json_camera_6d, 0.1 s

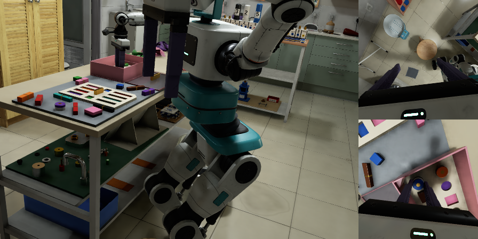R -310 -256 1703, -10 92 38, -53 -38 76, 38. L -41 -79 658, -10 92 38, -38 -39 84, 128. Base. Camera 508, 10 -92 -38
{"right": {"position": [-0.310, -0.256, 1.703], "rotation": [-0.842, 0.126, -0.524, -0.530, -0.376, 0.760], "gripper": 0.038}, "left": {"position": [-0.041, -0.079, 0.658], "rotation": [-0.919, 0.059, -0.390, -0.381, -0.393, 0.837], "gripper": 0.128}, "base": [0.000, 0.000, 0.000]}

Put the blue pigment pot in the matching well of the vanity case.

{"right": {"position": [-0.310, -0.250, 1.706], "rotation": [-0.842, 0.126, -0.525, -0.530, -0.376, 0.760], "gripper": 0.034}, "left": {"position": [-0.041, -0.079, 0.658], "rotation": [-0.919, 0.059, -0.390, -0.381, -0.393, 0.837], "gripper": 0.128}, "base": [0.000, 0.000, 0.000]}
